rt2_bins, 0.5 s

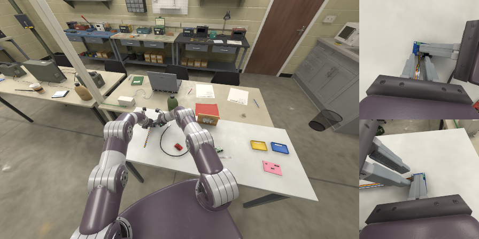R 677 -69 22, 41 69 -59, 88 -47 6, 0. L 653 -40 37, 36 -21 -91, -50 -86 1, 25. Base. Camera 17 -31 776, 61 -25 -75, -38 -92 0

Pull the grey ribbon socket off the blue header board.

0 126 129 116 128 128 128 255 128 128 128 128 128 128 188 128 128 128
